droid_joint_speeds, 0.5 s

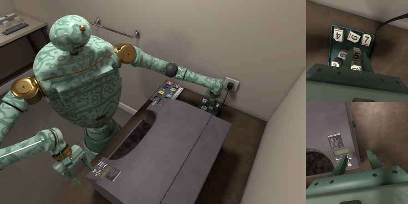R joints 68 58 -61 133 -153 98 19, 460 -195 270, 49 19 -85, 36 -93 0, 60. L joints 30 52 -1 53 71 -104 116, 399 675 61, -5 15 -99, 93 36 1, 25. Torso joints 326. Base. Camera 877 -134 1041, -56 38 -74, 58 81 -2

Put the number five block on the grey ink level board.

[0.00, 0.00, 0.00, 0.00, 0.00, 0.00, 0.00, 0.46, -1.49, -0.02, 0.98, 1.42, 0.36, -0.17, -0.45, 1.00, 0.001, 0.000, 0.000, 0.000]
